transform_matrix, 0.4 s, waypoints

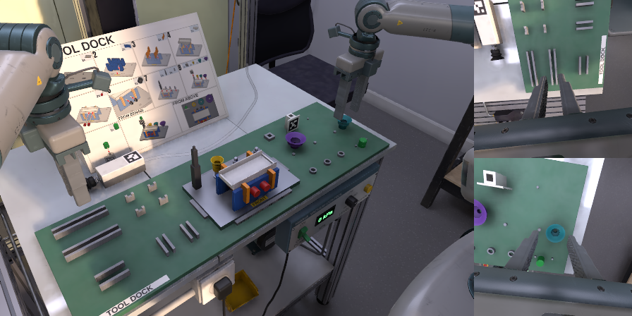R 558 -356 933, 0 1 -100, 2 -100 -1, 58. L 584 344 1016, 0 0 -100, -100 -8 0, 22. Base. Camera 60 400 1485, 60 -46 -65, -60 -80 2
right matrix: 1.000 0.021 0.002 0.558 0.021 -1.000 0.010 -0.356 0.002 -0.010 -1.000 0.933; gripper: 0.058
left matrix: 0.083 -0.997 0.004 0.584 -0.997 -0.083 -0.001 0.344 0.002 -0.004 -1.000 1.016; gripper: 0.022
base: 0.000 0.000 0.000

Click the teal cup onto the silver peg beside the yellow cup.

right matrix: 1.000 0.010 0.002 0.561 0.010 -1.000 0.002 -0.360 0.002 -0.002 -1.000 0.902
left matrix: 0.083 -0.997 0.004 0.584 -0.997 -0.083 -0.002 0.344 0.002 -0.004 -1.000 1.015
